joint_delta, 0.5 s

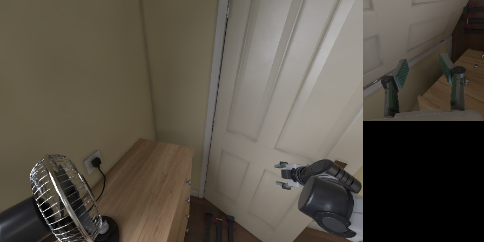R joints 58 -5 140 25 55 50, 352 -343 1082, 60 -29 -74, -67 32 -67, 58. Torso joints 364. Base. Head -14 28. Camera 70 180 1569, 86 -21 -47, -24 -97 0

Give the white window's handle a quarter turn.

R503501501505502495500 B363578668
